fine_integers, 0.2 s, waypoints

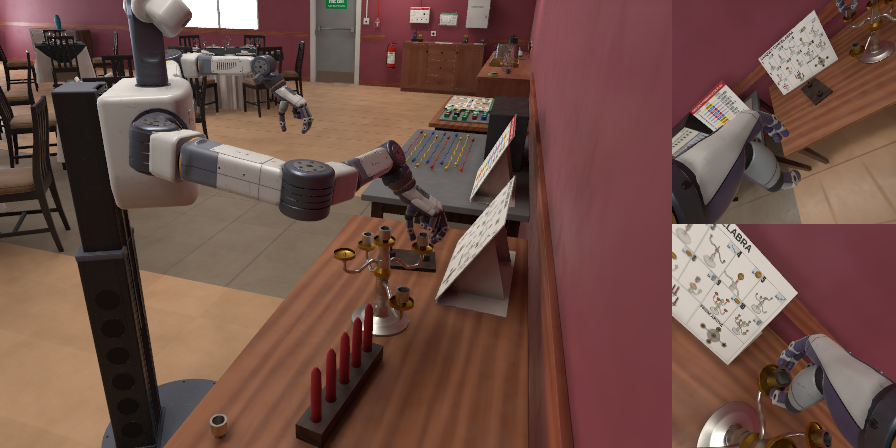R 673 -208 235, -1 -1 -100, 93 -37 0, 36, tips 15 21 124, 23 72 125, 6 71 125, -10 42 60, -22 40 55. L 429 400 373, 0 0 -100, -91 42 0, 55, tips 15 -12 125, 24 -82 125, 6 -82 126, -10 -40 66, -21 -39 59. Base. Camera 223 -1291 769, 19 90 -40, 98 -20 2
67326,-20760,23480,25990,17614,-157,3555,1478,2107,12419,2346,7179,12548,645,7144,12484,-998,4157,6048,-2175,3990,5525,42916,39978,37321,-16848,26506,-9,5527,1466,-1206,12473,2412,-8225,12536,636,-8241,12564,-1021,-4039,6601,-2125,-3938,5919,0,0,0

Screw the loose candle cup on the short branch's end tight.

67336,-20745,23479,21292,23136,15,3515,1477,2203,12425,2348,7176,12587,645,7152,12479,-998,4057,6448,-2075,3890,5925,42926,39962,37312,-16849,26506,16,5533,1464,-1215,12475,2409,-8229,12534,633,-8244,12560,-1028,-4032,6599,-2162,-3938,5851,-3,1,-3
